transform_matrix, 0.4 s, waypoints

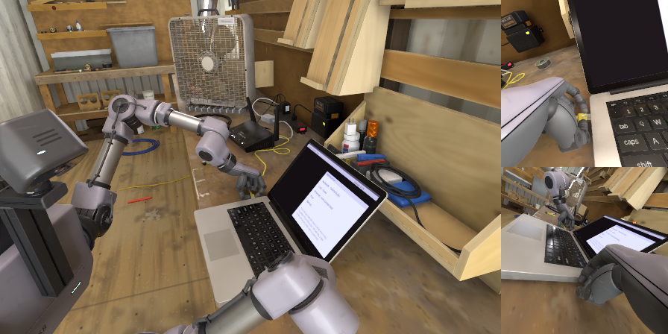R 632 36 22, -16 34 -93, 12 94 33, 5, tips 15 37 124, 21 57 125, 5 57 126, -12 58 122, -31 59 110. L 499 393 6, 17 -24 -96, -75 -66 3, 2, tips 12 -34 108, 22 -56 111, 5 -45 63, -12 -43 55, -28 -40 51. Base. Camera 614 -412 541, -13 88 -46, 99 13 -4
right matrix: -0.981 0.116 -0.156 0.632 0.056 0.937 0.344 0.036 0.186 0.329 -0.926 0.022; gripper: 0.005; thumb: 0.015 0.037 0.124; index: 0.021 0.057 0.125; middle: 0.005 0.057 0.126; ring: -0.012 0.058 0.122; little: -0.031 0.059 0.110
left matrix: 0.640 -0.750 0.168 0.499 -0.711 -0.661 -0.240 0.393 0.291 0.034 -0.956 0.006; gripper: 0.002; thumb: 0.012 -0.034 0.108; index: 0.022 -0.056 0.111; middle: 0.005 -0.045 0.063; ring: -0.012 -0.043 0.055; little: -0.028 -0.040 0.051
base: 0.000 0.000 0.000

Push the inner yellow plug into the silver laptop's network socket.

right matrix: -0.981 0.116 -0.156 0.632 0.056 0.938 0.343 0.035 0.186 0.328 -0.926 0.022; thumb: 0.015 0.036 0.125; middle: 0.005 0.057 0.125; ring: -0.011 0.058 0.122
left matrix: 0.640 -0.750 0.168 0.502 -0.711 -0.660 -0.242 0.390 0.292 0.035 -0.956 0.004; gripper: 0.000; thumb: 0.018 -0.054 0.097; index: 0.021 -0.035 0.096; little: -0.027 -0.040 0.052
